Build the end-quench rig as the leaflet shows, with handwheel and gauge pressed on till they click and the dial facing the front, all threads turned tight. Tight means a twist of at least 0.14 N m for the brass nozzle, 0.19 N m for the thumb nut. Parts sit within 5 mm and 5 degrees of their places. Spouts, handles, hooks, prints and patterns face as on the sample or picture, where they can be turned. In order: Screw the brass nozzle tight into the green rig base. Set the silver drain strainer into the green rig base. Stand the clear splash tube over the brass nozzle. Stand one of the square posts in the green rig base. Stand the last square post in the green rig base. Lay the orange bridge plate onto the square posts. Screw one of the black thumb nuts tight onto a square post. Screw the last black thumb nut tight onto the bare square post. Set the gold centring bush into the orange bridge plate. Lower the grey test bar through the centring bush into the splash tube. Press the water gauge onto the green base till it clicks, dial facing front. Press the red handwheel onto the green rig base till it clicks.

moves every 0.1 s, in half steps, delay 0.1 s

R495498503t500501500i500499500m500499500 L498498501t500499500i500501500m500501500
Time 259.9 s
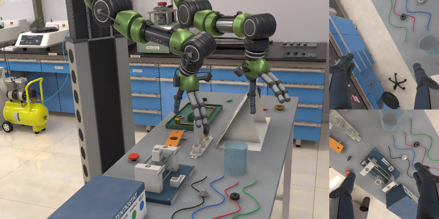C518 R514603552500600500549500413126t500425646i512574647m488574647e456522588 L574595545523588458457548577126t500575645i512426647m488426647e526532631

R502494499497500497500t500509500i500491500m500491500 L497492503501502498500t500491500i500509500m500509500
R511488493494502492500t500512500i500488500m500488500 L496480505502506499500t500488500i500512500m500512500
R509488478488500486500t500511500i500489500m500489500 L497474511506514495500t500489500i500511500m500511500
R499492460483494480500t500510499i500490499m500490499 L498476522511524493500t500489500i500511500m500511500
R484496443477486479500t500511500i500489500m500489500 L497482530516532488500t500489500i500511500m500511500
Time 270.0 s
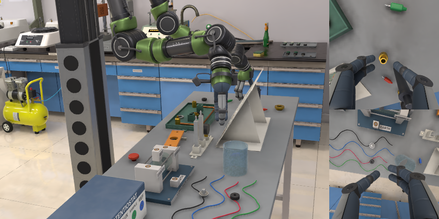C518 R538601538500600500509500600017t500482646i512517647m488517647e467554603 L593646728500600500578500562039t500529646i512472646m488472646e502550722

L498540501t500496500i500503500m500503500
L498524499t500495500i500504500m500504500
Lt500495500
Lt500495500i500504500m500504500
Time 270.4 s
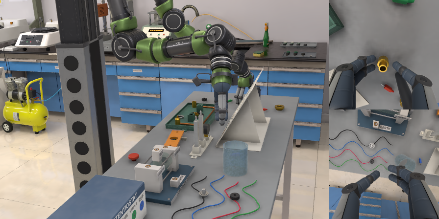C518 R538601538500600500509500600017t500482646i512517647m488517647e467554603 L593653728500600499578500563035t500526646i512474646m488474646e509547722

L498500501t500495500i500504501m500504501
Lt500495500i500504501m500504501
Lt500495500i500504500m500504500
Lt500495500i500506500m500506500
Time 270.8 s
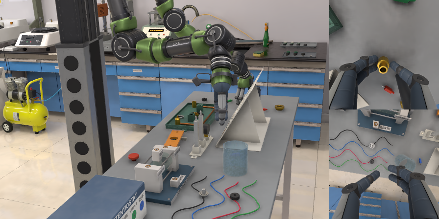C518 R538601538500600500509500600017t500482646i512517647m488517647e467554603 L593654728500600499578500563025t500521645i512478647m488478647e509547722

Lt500495500i500506500m500506500
Lt500499500i500501500m500505500
Lt500497499i500502499m500501499
Lt500494497i500504498m500503498
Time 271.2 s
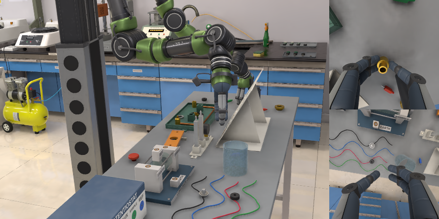C518 R538601538500600500509500600017t500482646i512517647m488517647e467554603 L593654728500600499578500563018t500518646i512482647m488483647e509547722

Lm500502498
Lt500494498m500504499
Lt500495499
Li500505499
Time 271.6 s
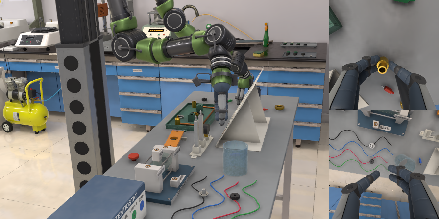C518 R538601538500600500509500600017t500482646i512517647m488517647e467554603 L593654728500600499578500563017t500516645i512482647m488482646e509547722

hold
hold
L496482499
L489468497500498500500
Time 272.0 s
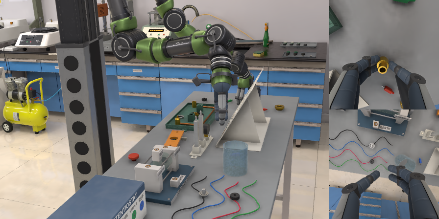C518 R538601538500600500509500600017t500482646i512517647m488517647e467554603 L593654728500600499578500563017t500517646i512482647m488483647e509547722

L461460482500492500500
L430462469500486500500
L402468456500480500500i500505498
L391472453500476500500t500494498i500506498m500505498
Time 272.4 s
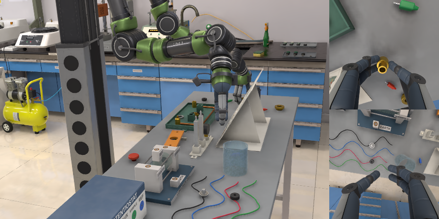C518 R538601538500600500509500600017t500482646i512517647m488517647e467554603 L588649725500600500576500565017t500517646i512482647m488483647e499551721

L386478449500474500500t500493498
L384480449500472500500
L384482449500470500500
L384482449500470500500
